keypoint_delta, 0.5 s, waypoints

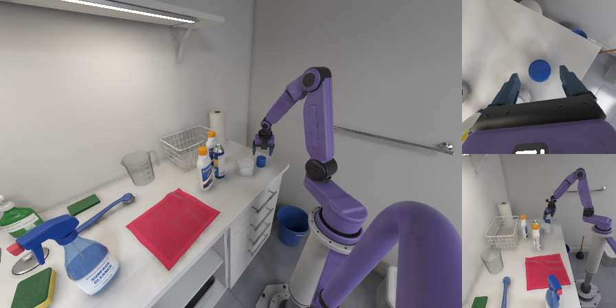R 176 456 775, 4 94 35, 99 -1 -11, 80. Camera 547, 0 51 86, 100 0 0

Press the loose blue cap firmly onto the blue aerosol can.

R502549516
